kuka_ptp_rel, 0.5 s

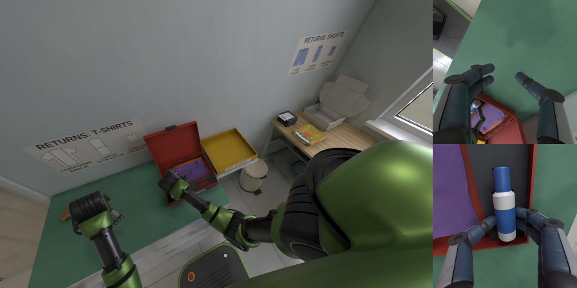R joints -33 10 96 -19 -76 -148, 501 22 818, -9 0 -100, -100 -1 9, 29, tips 0 -22 144, 12 24 147, -12 24 147. L joints 5 -1 129 -18 -91 -158, 464 290 934, 0 0 -100, 83 55 0, 36, tips 0 27 145, 12 -25 146, -12 -26 146. Torso joints 612. Base. Camera 103 -33 1615, 60 -29 -75, -43 -90 0

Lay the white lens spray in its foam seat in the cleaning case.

R: PTP_REL {A1 0.29, A2 0.14, A3 1.21, A4 0.25, A5 -1.18, A6 -0.71}
R: GRIP(39.0)
R: SET_thumb({thumb_x 0.0, thumb_y -5.8, thumb_z 0.3})
R: SET_index({index_x 0.0, index_y 4.2, index_z 0.3})
R: SET_middle({middle_x 0.0, middle_y 4.2, middle_z 0.2})
L: PTP_REL {A1 0.41, A2 0.97, A3 0.24, A4 0.23, A5 -1.05, A6 -0.68}
L: GRIP(43.2)
L: SET_thumb({thumb_x 0.0, thumb_y 4.5, thumb_z 0.0})
L: SET_index({index_x 0.0, index_y -5.7, index_z 0.1})
L: SET_middle({middle_x 0.0, middle_y -4.2, middle_z 0.1})
